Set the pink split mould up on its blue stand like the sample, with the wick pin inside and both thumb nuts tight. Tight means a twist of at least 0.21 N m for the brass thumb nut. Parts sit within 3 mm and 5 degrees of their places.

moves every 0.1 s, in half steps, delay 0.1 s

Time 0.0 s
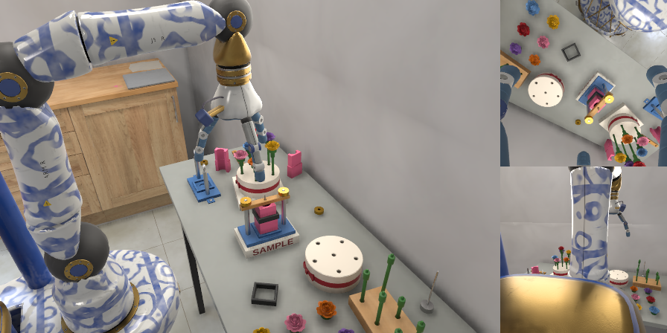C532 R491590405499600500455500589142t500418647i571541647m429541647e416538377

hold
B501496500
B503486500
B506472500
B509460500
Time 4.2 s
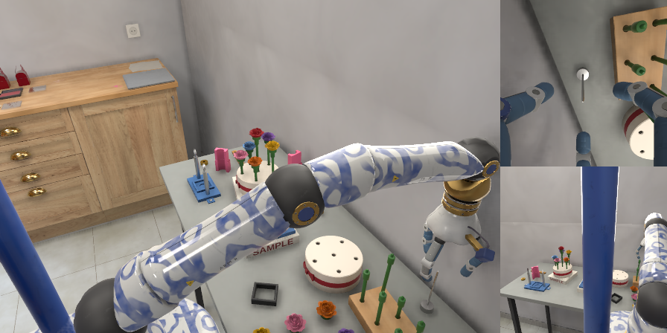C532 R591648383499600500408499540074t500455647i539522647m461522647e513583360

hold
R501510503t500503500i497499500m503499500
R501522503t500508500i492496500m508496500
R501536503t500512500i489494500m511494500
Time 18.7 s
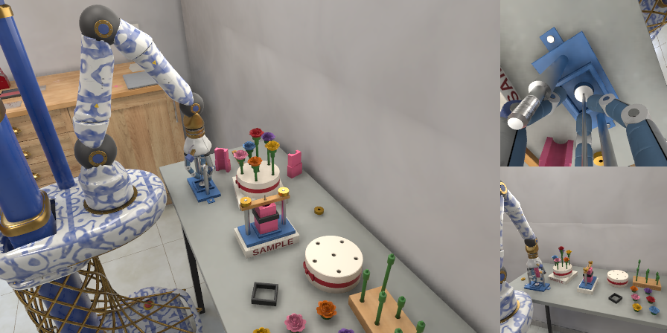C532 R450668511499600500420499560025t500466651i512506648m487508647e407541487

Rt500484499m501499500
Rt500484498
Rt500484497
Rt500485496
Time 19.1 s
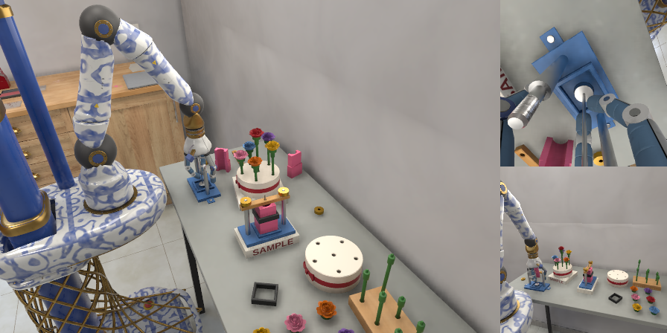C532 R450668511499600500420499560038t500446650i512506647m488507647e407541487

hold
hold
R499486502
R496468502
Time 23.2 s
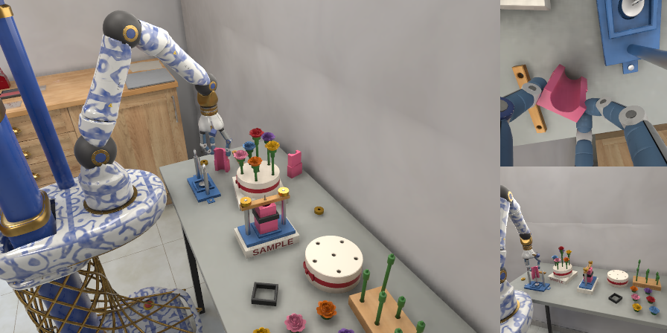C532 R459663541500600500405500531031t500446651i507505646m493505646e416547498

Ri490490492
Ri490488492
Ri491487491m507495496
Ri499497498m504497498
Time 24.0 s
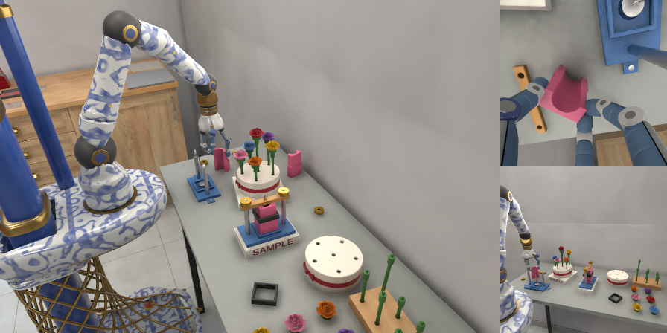C532 R459663541500600500405500531030t500448653i506505646m493506646e416547498

R498448496502516501500i492486491m511489491
R493428491500532500500
R488422488499550502500
R485424486499564502500
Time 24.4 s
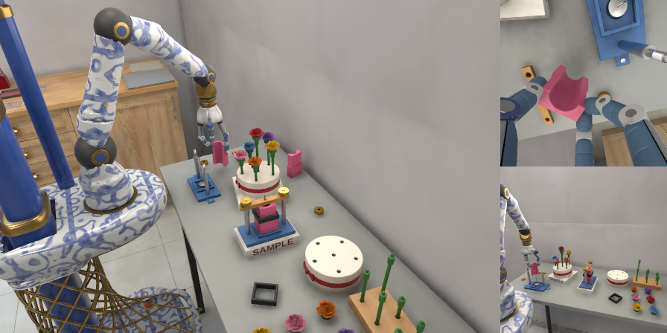C532 R458651540500600500411500546029t500445653i507503645m495503644e408543493

R486432485500572500500
R484438484500574500500
R482444483499574502500
R485450482499572502500
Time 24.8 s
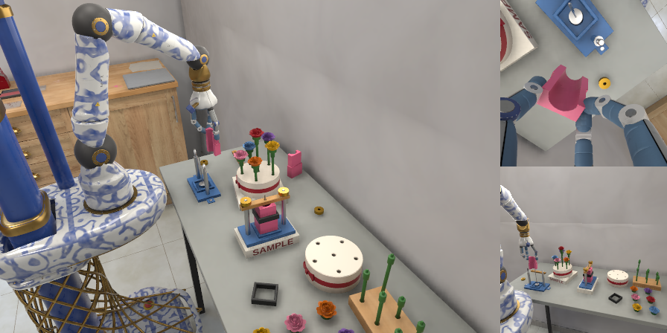C532 R455639537500600500441499581029t500445653i507502645m495503644e401540488

R486460480499572502500
R484466479499572502500
R483472478500572500500
R484476476500572500500
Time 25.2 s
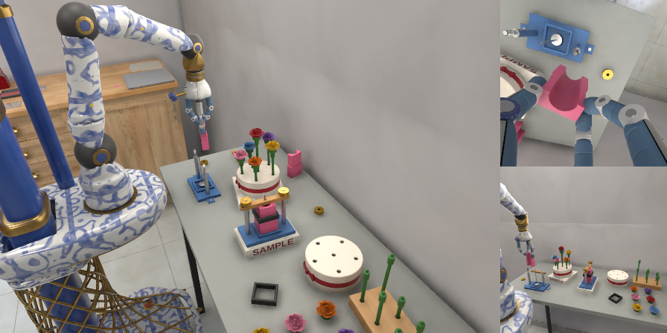C532 R452630533499600500490500599029t500445653i507502645m495503644e394539484

R485482475499574502500
R486486473499574502500
R486492473500574500500
R487496471500574500500
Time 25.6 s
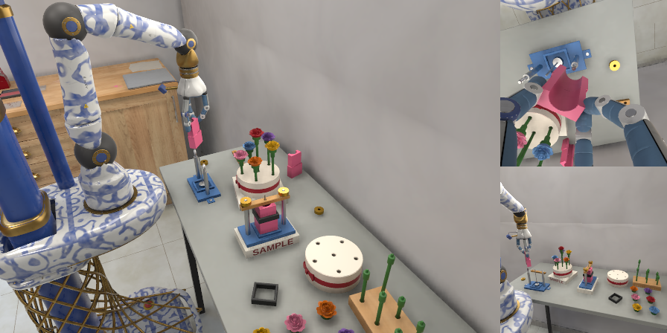C532 R448625527499600500548500588029t500445653i507502645m495503644e387538478

R489500472499574502500
R490504471499574502500
R491506469499572502500
R491510469499572502500
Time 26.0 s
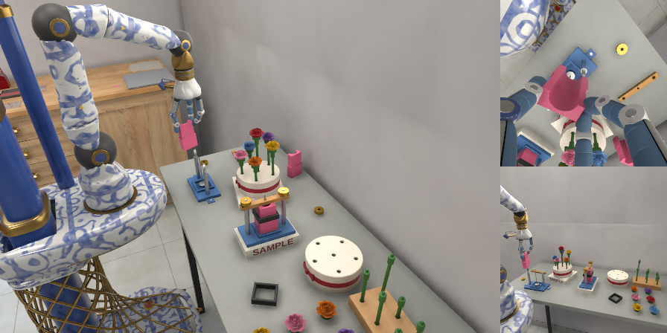C532 R445626521499600500586501550029t500445653i507502645m495503644e383538475

R495514469500574500500
R497518470498574499500
R498520468497572501500
R501524468499572502500
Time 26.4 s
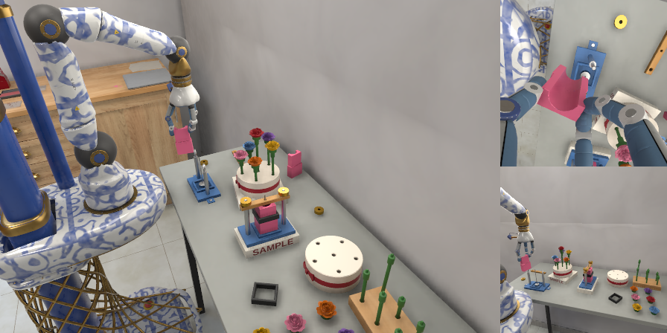C532 R444629516499600501600501506029t500445653i507502645m495503644e381538474

R505528468500574500500
R508530470500574500500
R513532475500572500500
R517536480499572502500
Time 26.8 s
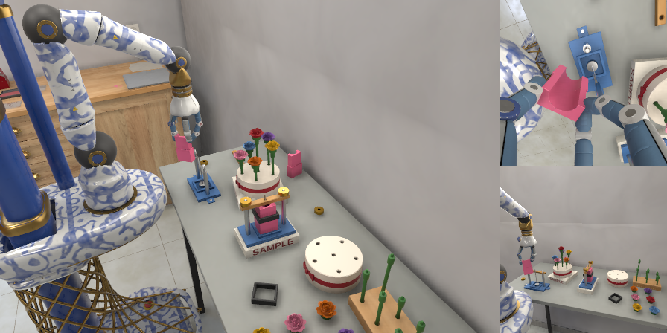C532 R445634509499600501589501454029t500445653i507502645m495503644e380538475

R524540484498572499500
R526548488498568499500
R520558491500550500500
R512566495500528500500
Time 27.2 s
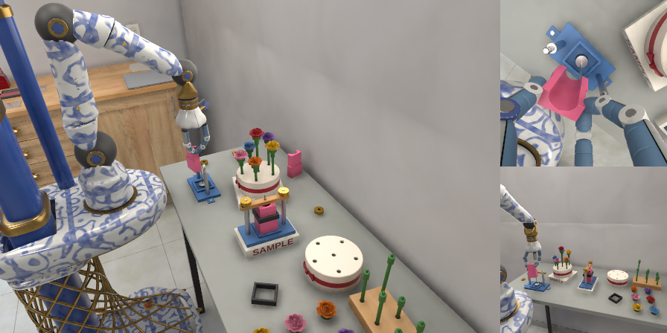C532 R450645505498600500550501413029t500445653i507502645m495503644e390538478

R505556499
R502540501501502498500
R498520499
R498506499500500500500
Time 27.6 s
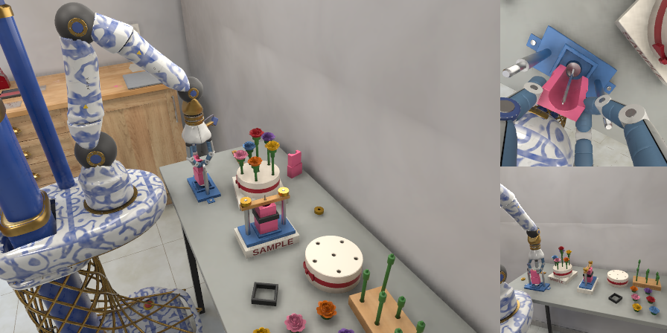C532 R451656505498600501543501410029t500445653i507502645m495503644e397539481

R500498500
hold
hold
hold
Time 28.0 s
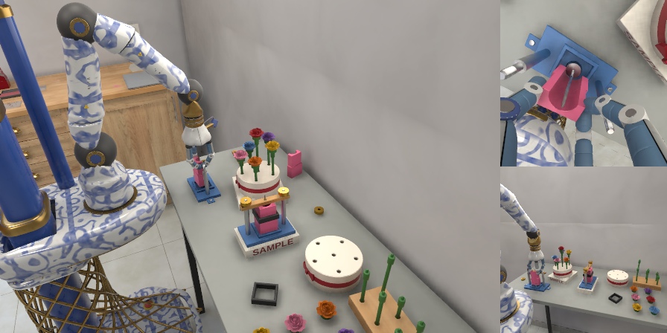C532 R451656505498600500543501410029t500445653i507502645m495503644e397539481

R498500499503504499500
R497504498506512501500
R497506498508512502500
R498506499
R498506499
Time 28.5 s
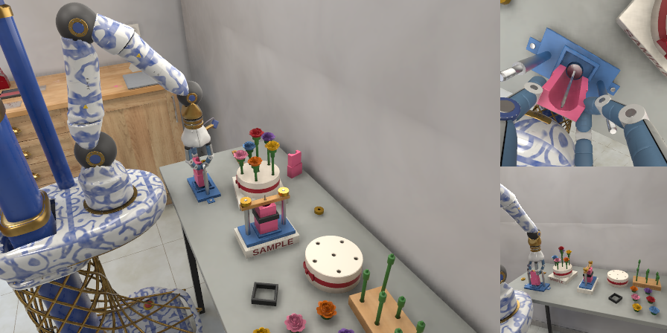C532 R451657505498600504537505407029t500445653i507502645m495503644e397539480

R498510499
R498512499
R500512500
R500510500
